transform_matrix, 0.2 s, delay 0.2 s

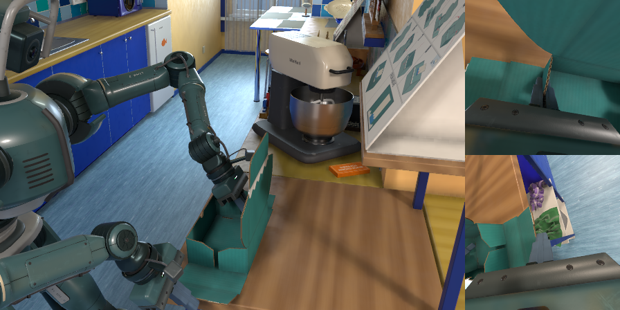R 479 -180 30, 53 29 -80, -8 -92 -39, 0. L 540 161 19, 59 -6 -80, -10 -100 0, 2. Base. Camera 685 -839 658, -17 89 -42, 98 20 1
right matrix: 0.846 -0.085 0.526 0.479 -0.273 -0.917 0.292 -0.180 0.457 -0.390 -0.799 0.030; gripper: 0.000
left matrix: 0.799 -0.098 0.593 0.540 -0.079 -0.995 -0.058 0.161 0.596 -0.001 -0.803 0.019; gripper: 0.002
base: 0.000 0.000 0.000

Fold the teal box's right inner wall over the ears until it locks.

right matrix: 0.836 0.007 0.549 0.484 -0.148 -0.960 0.237 -0.148 0.529 -0.280 -0.801 0.078
left matrix: 0.784 -0.092 0.614 0.541 -0.075 -0.996 -0.053 0.164 0.617 -0.004 -0.787 -0.001; gripper: 0.000
